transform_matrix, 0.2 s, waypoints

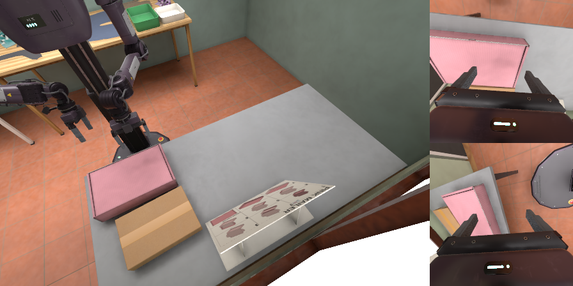R 282 -109 181, 37 -1 -93, -91 19 -37, 110. L 452 87 191, 24 0 -97, 2 100 0, 109. Base. Camera 1071 184 885, -51 24 -83, 47 88 -4
right matrix: -0.179 -0.911 0.372 0.282 -0.982 0.189 -0.008 -0.109 -0.063 -0.367 -0.928 0.181; gripper: 0.110
left matrix: -0.970 0.019 0.243 0.452 0.020 1.000 -0.001 0.087 -0.243 0.003 -0.970 0.191; gripper: 0.109
base: 0.000 0.000 0.000

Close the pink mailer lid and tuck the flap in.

right matrix: -0.179 -0.911 0.371 0.283 -0.982 0.189 -0.008 -0.109 -0.063 -0.366 -0.929 0.181
left matrix: -0.970 0.019 0.242 0.453 0.019 1.000 -0.002 0.087 -0.242 0.003 -0.970 0.191
base: -0.055 0.000 0.001
